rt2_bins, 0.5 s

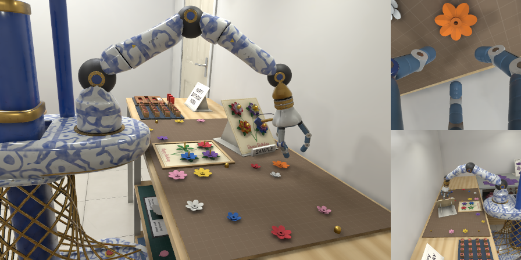R 675 -193 76, 28 -15 -95, 84 51 16, 55, tips 0 -36 147, 30 17 147, -31 18 146. Base. Camera 108 -894 402, 29 90 -32, 96 -28 7

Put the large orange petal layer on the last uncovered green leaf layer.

0 114 137 127 154 171 105 147 128 128 128 128 128 128 128 128 128 128 128 128
